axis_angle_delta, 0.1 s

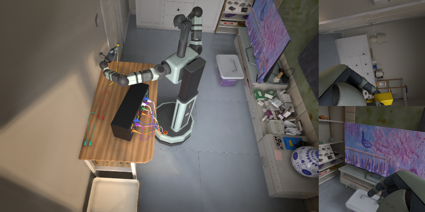R 345 -570 283, 50 -48 -72, -62 -78 10, 21, tips 13 16 104, 13 63 105, 5 37 62, -8 34 55. L 499 310 405, -15 -84 52, -79 42 45, 3, tips 9 -27 105, 14 -48 106, 5 -38 53, -9 -36 47. Base. Camera -744 1043 1658, 38 -40 -83, -67 -74 5

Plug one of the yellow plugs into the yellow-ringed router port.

right position: 0.0 0.0 0.0; thumb: 0.0 0.0 0.0; index: 0.0 0.0 0.0; middle: 0.0 0.0 0.0; ring: 0.0 0.0 0.0
left position: -0.2 -1.0 4.1; rotation: -0.93 -0.36 0.00 6.0; gripper: 0.0; thumb: 0.4 -1.0 -0.2; index: 0.1 1.1 -0.3; middle: 0.0 0.0 0.0; ring: 0.0 0.0 0.1
base: 0.0 0.0 0.0
